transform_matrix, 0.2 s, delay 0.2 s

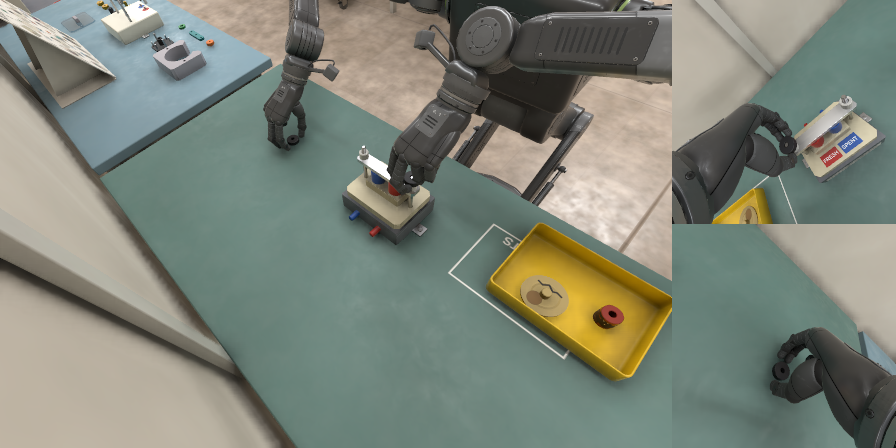R 471 -314 16, 0 0 -100, 100 0 0, 37, tips 15 21 125, 24 73 125, 7 72 125, -10 40 66, -22 39 59. L 470 57 144, 0 0 -100, -99 15 0, 27, tips 16 -25 125, 25 -68 126, 6 -67 126, -10 -43 56, -22 -42 51. Base. Camera 795 286 606, -31 -47 -83, -71 69 -13
right matrix: 0.004 1.000 0.003 0.471 1.000 -0.004 0.002 -0.314 0.002 0.003 -1.000 0.016; gripper: 0.037; thumb: 0.015 0.021 0.125; index: 0.024 0.073 0.125; middle: 0.007 0.072 0.125; ring: -0.010 0.040 0.066; little: -0.022 0.039 0.059
left matrix: -0.154 -0.988 -0.001 0.470 -0.988 0.154 0.003 0.057 -0.003 0.002 -1.000 0.144; gripper: 0.027; thumb: 0.016 -0.025 0.125; index: 0.025 -0.068 0.126; middle: 0.006 -0.067 0.126; ring: -0.010 -0.043 0.056; little: -0.022 -0.042 0.051
base: 0.000 0.000 0.000

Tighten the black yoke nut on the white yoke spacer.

right matrix: 0.004 1.000 0.003 0.471 1.000 -0.004 0.003 -0.315 0.003 0.003 -1.000 0.015; thumb: 0.015 0.020 0.125; little: -0.021 0.040 0.059
left matrix: 0.652 -0.758 -0.005 0.470 -0.758 -0.652 0.001 0.056 -0.004 0.003 -1.000 0.143; gripper: 0.035; thumb: 0.015 -0.022 0.125; index: 0.024 -0.072 0.126; middle: 0.006 -0.072 0.126; ring: -0.010 -0.041 0.061; little: -0.022 -0.040 0.054
